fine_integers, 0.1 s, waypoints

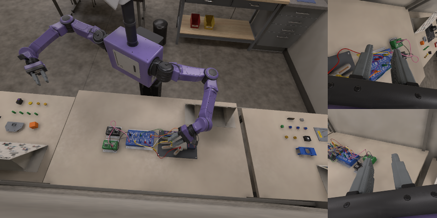R 508 -344 1173, 41 88 -24, 91 -42 0, 34. L 368 495 1078, 69 -48 -55, -9 -80 60, 35. Base. Camera 636 546 1960, -43 -21 -88, -53 85 6
50812,-34446,117312,-17387,-11097,-13592,3432,36834,49549,107801,23155,2057,9620,3497,0,0,0

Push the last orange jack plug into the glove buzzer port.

50802,-34484,117210,-17386,-11092,-13594,3432,39932,46233,109212,23165,-20,12841,3496,-2,0,-1
